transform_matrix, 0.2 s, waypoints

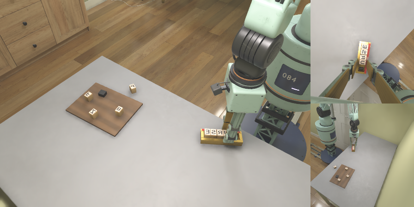R 593 -78 49, 0 0 -100, -83 -55 0, 38. Base. Camera 1120 47 730, -52 -43 -74, -62 78 -2
matrix: 0.552 -0.834 -0.004 0.593 -0.834 -0.552 0.000 -0.078 -0.002 0.003 -1.000 0.049; gripper: 0.038
base: 0.000 0.000 0.000

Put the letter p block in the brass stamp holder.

matrix: 0.552 -0.834 -0.002 0.593 -0.834 -0.552 -0.001 -0.078 0.000 0.002 -1.000 0.050
